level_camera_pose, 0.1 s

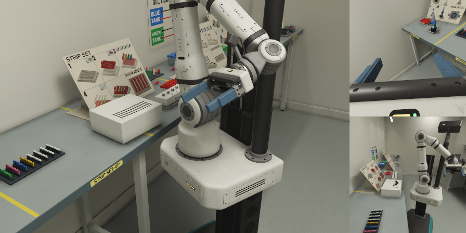R 49 300 700, -82 33 -46, -42 18 89, 110. Base. Camera 1463, -1 43 90, 100 2 0
R512575425418533454458518589110 B500500500

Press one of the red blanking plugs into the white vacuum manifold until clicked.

B500500488
